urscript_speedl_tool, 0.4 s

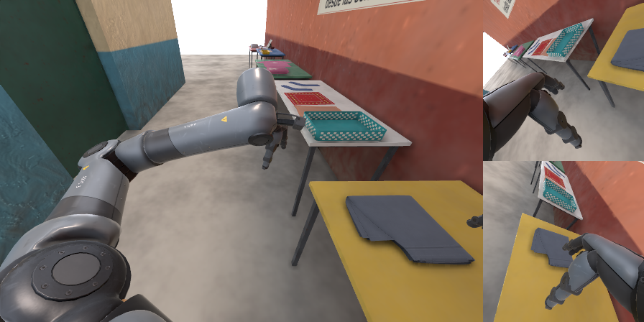R 434 302 147, 0 100 0, 48 0 88, 96, tips 17 -13 122, 29 106 123, 6 107 125, -18 107 121. L 93 296 427, 0 100 0, -48 0 -88, 96, tips 17 13 122, 29 -106 123, 6 -107 125, -18 -107 121. Base. Head 29 37. Camera 807, 0 60 80, 100 0 0

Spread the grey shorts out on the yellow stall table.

speedl(in_tool([-0.001, -0.001, 0.000, 0.00, 0.00, 0.00]), a=5) # right
rq_move(0) # right
set_thumb([0.000, 0.000, 0.000]) # right
set_index([0.000, 0.000, 0.000]) # right
set_middle([0.000, 0.000, 0.000]) # right
set_ring([0.000, 0.000, 0.000]) # right
speedl(in_tool([0.000, 0.000, 0.000, 0.00, 0.00, 0.00]), a=5) # left
rq_move(0) # left
set_thumb([0.000, 0.000, 0.000]) # left
set_index([0.000, 0.000, 0.000]) # left
set_middle([0.000, 0.000, 0.000]) # left
set_ring([0.000, 0.000, 0.000]) # left
set_base([0.040, -0.005, -0.633])
set_head([0.00, 0.00])
